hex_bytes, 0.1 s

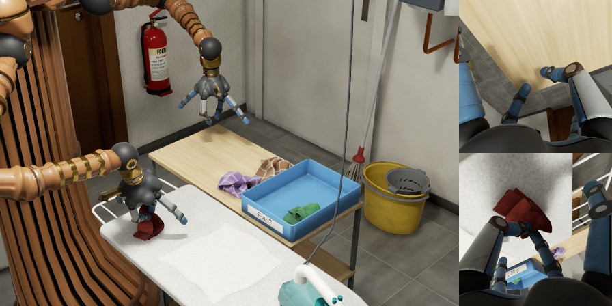R -268 1173 1611, 15 92 37, 42 -40 81, 1, tips 0 -22 176, 116 0 177, -1 -2 175, -116 0 177. L -86 1144 2160, 0 100 0, -50 0 -87, 34, tips 0 27 179, 146 0 157, 0 -27 179, -146 0 158. Base. Camera 2124, -1 52 86, 100 2 0

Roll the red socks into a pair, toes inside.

8027C37FE7B68047D7FFF800800800800800800800800800800800800800800800800800800D31800800800800800800800800800800800800800800800
